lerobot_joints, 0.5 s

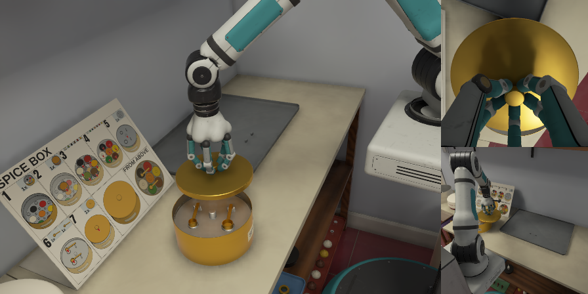R joints -37 30 99 1 51 -115, 499 332 155, -1 1 -100, -87 49 1, 22, tips 0 -19 146, 18 -6 147, 11 16 145, -11 16 146, -18 -6 146. Torso joints 658. Base. Camera 1 960 708, 51 -68 -53, -83 -55 -9
{"j1.pos": -36.8, "j2.pos": 29.7, "j3.pos": 99.3, "j4.pos": 0.6, "j5.pos": 50.9, "j6.pos": -114.5, "grip.pos": 14, "thumb_x.pos": 0.0, "thumb_y.pos": -18.7, "thumb_z.pos": 146.4, "index_x.pos": 18.1, "index_y.pos": -5.7, "index_z.pos": 146.8, "middle_x.pos": 11.5, "middle_y.pos": 15.6, "middle_z.pos": 145.5, "ring_x.pos": -11.5, "ring_y.pos": 15.5, "ring_z.pos": 145.7, "little_x.pos": -18.0, "little_y.pos": -5.9, "little_z.pos": 145.8, "t1.pos": 658.2, "forward.pos": 0.0, "left.pos": 0.0, "turn_left.pos": 0.0}

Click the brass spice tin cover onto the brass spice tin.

{"j1.pos": -44.8, "j2.pos": 32.6, "j3.pos": 96.2, "j4.pos": 1.6, "j5.pos": 50.6, "j6.pos": -107.1, "grip.pos": 5, "thumb_x.pos": 0.0, "thumb_y.pos": -3.7, "thumb_z.pos": 138.4, "index_x.pos": -3.7, "index_y.pos": 0.6, "index_z.pos": 132.9, "middle_x.pos": 0.5, "middle_y.pos": -0.2, "middle_z.pos": 134.7, "ring_x.pos": -0.1, "ring_y.pos": 0.0, "ring_z.pos": 134.7, "little_x.pos": 0.6, "little_y.pos": -0.7, "little_z.pos": 134.0, "t1.pos": 658.3, "forward.pos": 0.0, "left.pos": 0.0, "turn_left.pos": 0.0}
